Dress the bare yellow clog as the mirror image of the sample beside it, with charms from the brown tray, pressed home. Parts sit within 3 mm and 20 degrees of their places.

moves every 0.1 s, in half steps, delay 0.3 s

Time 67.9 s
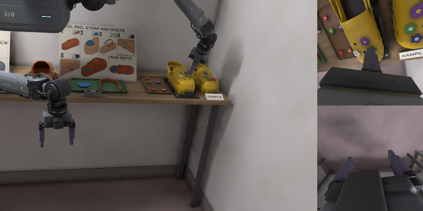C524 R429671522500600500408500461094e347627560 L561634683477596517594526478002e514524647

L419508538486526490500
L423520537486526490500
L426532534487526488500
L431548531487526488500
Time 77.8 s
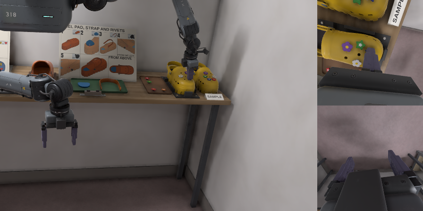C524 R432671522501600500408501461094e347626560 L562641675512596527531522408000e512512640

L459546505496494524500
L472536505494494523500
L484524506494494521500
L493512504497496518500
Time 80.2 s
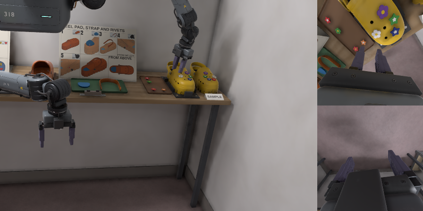C524 R429671522500600500408500461094e347626560 L540631672487599509582516445031e501501651

L463512500498466493500
L465514499498466493500
L465516499499466496500
L467518499499466496500
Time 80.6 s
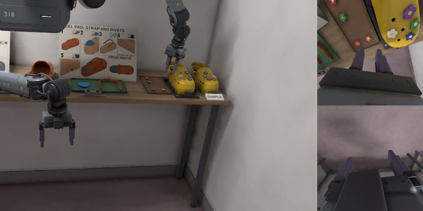C524 R429671522500600500408500461094e347626560 L532633671491599505595510470031e496499657

L469522500498466493500
L471524500498464493500
L473526499500464494500
L475532499500468494500
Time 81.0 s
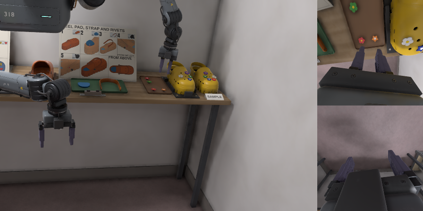C524 R429671522500600500408500461094e347626560 L524638671495600502600505496031e493500663

L473550501499476496500
L473566501499484496500
L480564499
L492548500
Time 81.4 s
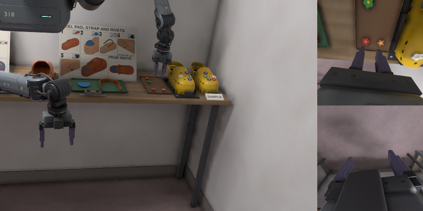C524 R429671522500600500408500461094e347626560 L518646671499600500598501520031e492504667

L498526499
hold
hold
hold
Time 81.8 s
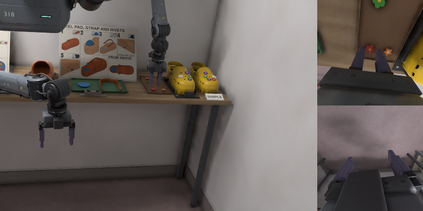C524 R429671522500600500408500461094e347626560 L516656671500600500597500523031e497513668

L500514500
L500526500499500502500
L498524499
L500516500
hold
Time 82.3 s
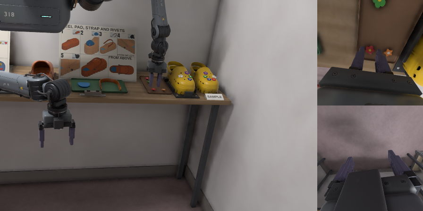C524 R429671522500600500408500461094e347626560 L516659671500600500597500523031e499515668

L500502500
L500500500500500500497
L498500499500500500496
hold
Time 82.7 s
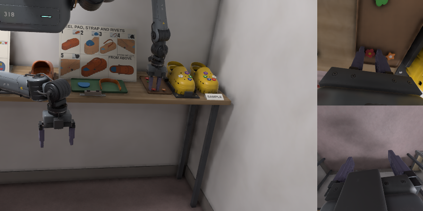C524 R429671522500600500408500461094e347626560 L516661671499600500597501523031e500517668

L500500500
L502500501500500500497
hold
hold
hold
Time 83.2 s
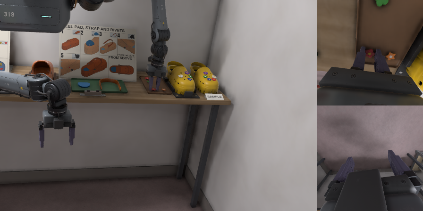C524 R429671522500600500408500461094e347626560 L515661671499600500597501523025e500517668

L501474498
L502450499500502500500
L508444502504514501500
L510450501505528504500
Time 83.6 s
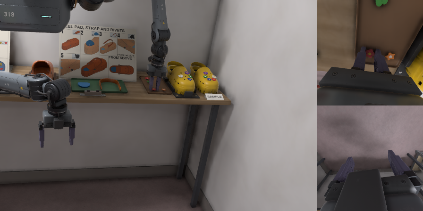C524 R429671522500600500408500461094e347626560 L516659671499600500597501523025e499515668

L513452499505534505500
L515456500507536504500
L518458501507538504500
L521460498507538506500
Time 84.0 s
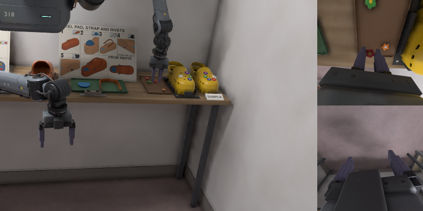C524 R429671522500600500408500461094e347626560 L517649671498600503600502509025e495507666

L525462499507536506500
L529464500507536504500
L532468498505536504500
L534470497505536504500
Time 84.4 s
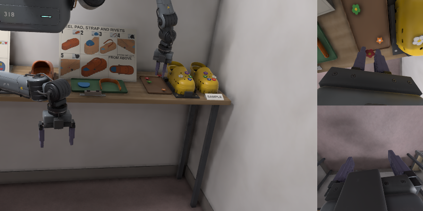C524 R429671522500600500408500461094e347626560 L522638671496599510597506477025e494499660

L538474498507536504500
L540478499507536504500
L542482497507536506500
L544486498507536506500
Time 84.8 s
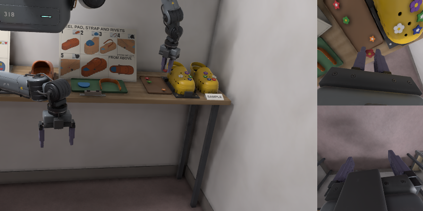C524 R429671522500600500408500461094e347626560 L529632670496599515588510454025e495496655

L546490498507536504500
L548496499505536504500
L554504500505532504500
L558514501506526502500
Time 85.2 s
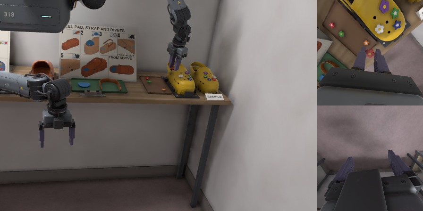C524 R429671522500600500408500461094e347626560 L540628670498598521569517430025e499496648

L547526503502514501500
L530532504500504500500
L513522504
hold
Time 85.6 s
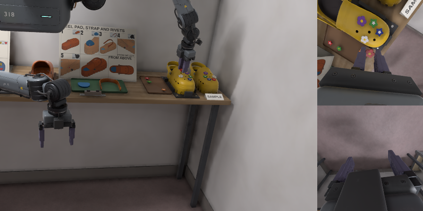C524 R429671522500600500408500461094e347626560 L552631670500597524554521418025e505502645

L502500501
hold
L501502502
L507516510
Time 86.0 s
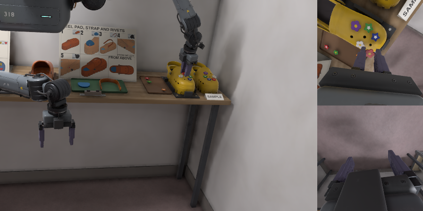C524 R429671522500600500408500461094e347626560 L553634671500597525554521418025e506505645

L514532516501502498500
L511530513
L504520507
L501512502
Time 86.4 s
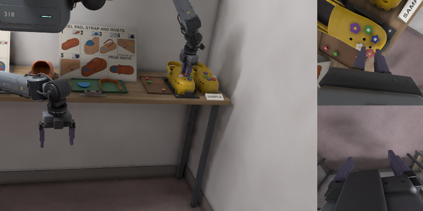C524 R429671522500600500408500461094e347626560 L555637672500597525554521418025e507507645

L501508502500500500504
hold
hold
hold
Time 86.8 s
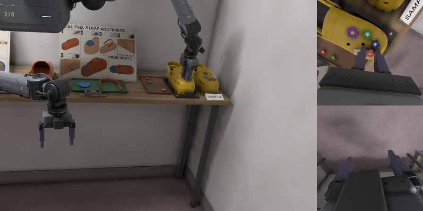C524 R429671522500600500408500461094e347626560 L556641674501597525553520418025e509512646

L500498500500502500500
L499490496501512504500
L499482496500522506500
L501486496501518504500
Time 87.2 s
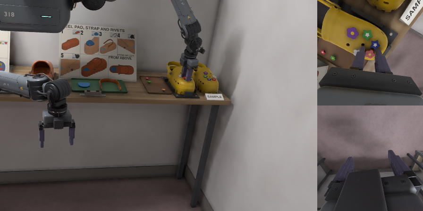C524 R429671522500600500408500461094e347626560 L556641674501597525553520417029e509512646

hold
hold
hold
L498500499500500500471
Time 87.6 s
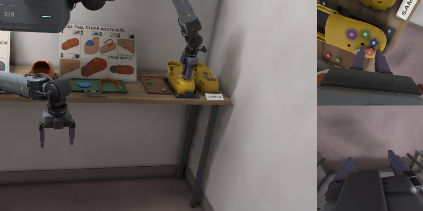C524 R429671522500600500408500461094e347626560 L556638673501597525542522412029e509510645

hold
L500500500
hold
hold
hold
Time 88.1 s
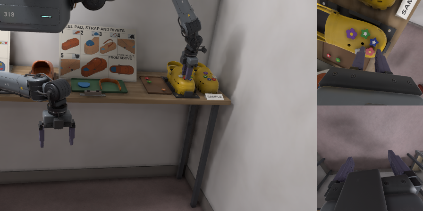C524 R429671522500600500408500461094e347626560 L556638673501597525542522412029e509510645

hold
hold
L500502500501508498500
L499504502504522495500
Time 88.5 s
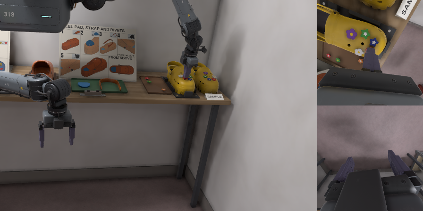C524 R429671522500600500408500461094e347626560 L556638673501597525542522412000e509510645

L499506502506524485500
L496508501507518475500
L494510500509512469500
L491512502509508469500
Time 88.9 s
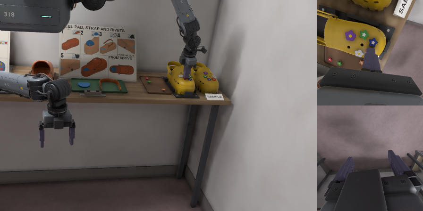C524 R429671522500600500408500461094e347626560 L556639674509596527533523408000e508508644

L485520500504504478500
L477530502
L472538503
L468542502
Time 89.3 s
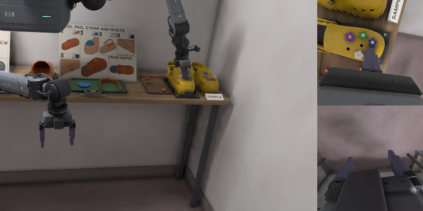C524 R430671522500600500408500461094e347626560 L555640673533589531531521407000e507506645

L465544501
L464546502
L464548502
L464548502
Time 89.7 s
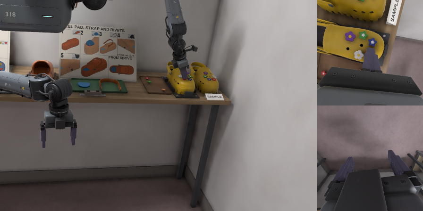C524 R431671522501600500408501461094e347626560 L555640673536588532531521407000e507507645

L462548502
L462550502498498516500
hold
L462550504495496517500
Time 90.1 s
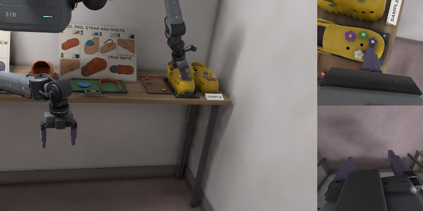C524 R431671522501600500408501461094e347626560 L554640673537587532531520407000e507507645

L462552504495496519500
L462552504494496521500
L462552504494494523500
L462552504495494526500
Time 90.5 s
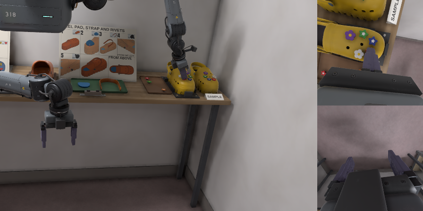C524 R431671522501600500408501461094e347626560 L554641673535588532531521407000e507507645

L462552504495494526500
L463552504493494525500
L463552504493494525500
L465550505495494526500
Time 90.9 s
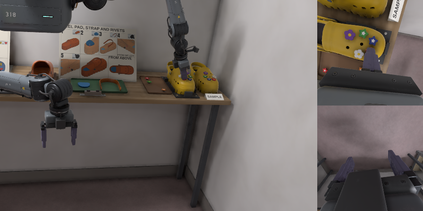C524 R431671522501600500408501461094e347626560 L554641673526592530531522408000e508507645

L472544505496496524500
L482532503494496521500
L491520504495494519500
L499510504497496518500
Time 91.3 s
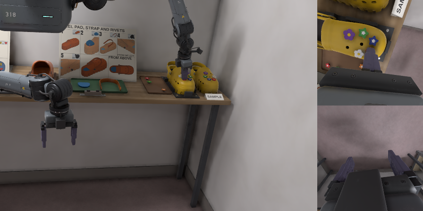C524 R431671522501600500408501461094e347626560 L554642674513595528531522408000e508509645

L503506503499498512500
L501504502499498504500
hold
hold
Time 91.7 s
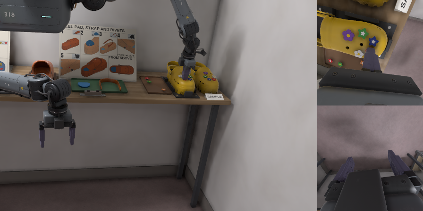C524 R429671522500600500408500461094e347627560 L554641674501597525531523408000e510511645

L500492500
L501478496500498500540
L502464492500490500540
L500456492499482498540
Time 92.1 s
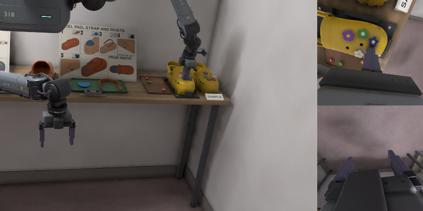C524 R429671522500600500408500461094e347627560 L554641674501597525531523408000e510511645

L499452496497472497540
L499452502497466497540
L504452509497466497540
L505454512497466497540
